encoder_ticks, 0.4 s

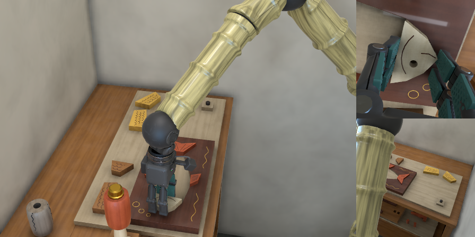R joints 142 19 15 92 -29 -56 -119, 805 -275 65, 0 0 -100, 68 73 0, 52. Torso joints 423. Base. Camera 1125 466 906, -36 -73 -58, -90 44 0
3663,2264,2213,3096,1714,1412,692,52,423,0,0,2048

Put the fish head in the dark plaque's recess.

3659,2264,2215,3096,1713,1415,689,43,423,0,0,2048
